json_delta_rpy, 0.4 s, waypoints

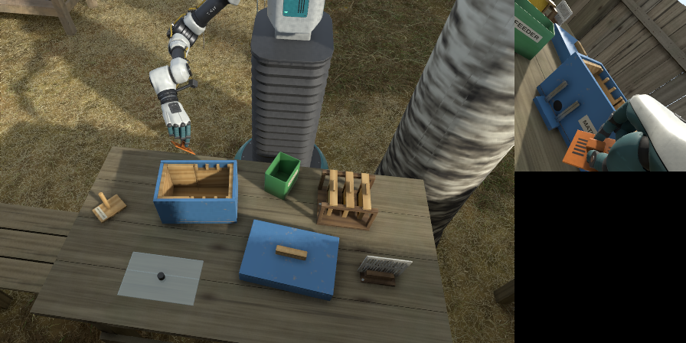R 502 -345 122, 40 6 -91, 73 58 36, 1, tips 16 37 124, 16 61 125, 6 45 62, -10 42 56, -22 42 50. Base. Camera 1286 -31 1037, -60 -5 -80, -9 100 1

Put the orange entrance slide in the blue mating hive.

{"arm": {"position": {"x": 12.2, "y": 53.5, "z": 15.4}, "rotation": {"roll": -15.7, "pitch": -9.4, "yaw": 21.8}, "grip": 0.00, "thumb": {"thumb_x": 1.4, "thumb_y": 10.9, "thumb_z": -3.3}, "index": {"index_x": 1.5, "index_y": -10.4, "index_z": -3.2}, "middle": {"middle_x": 0.0, "middle_y": 0.0, "middle_z": -0.1}, "ring": {"ring_x": -0.2, "ring_y": 0.2, "ring_z": -0.1}, "little": {"little_x": 0.7, "little_y": -0.8, "little_z": 0.6}}}
